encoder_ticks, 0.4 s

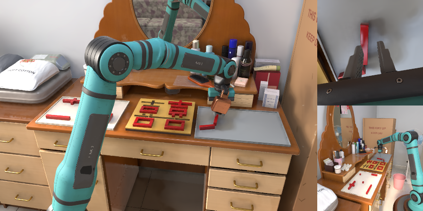R joints 46 17 94 0 69 129, 584 -539 48, 0 0 -100, 9 -100 0, 26. Camera -554 -416 696, 87 12 -48, 13 -99 -2
2569,2245,3113,2047,2833,3516,26

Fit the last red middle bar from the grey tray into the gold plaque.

2565,2235,3131,2047,2825,3701,26
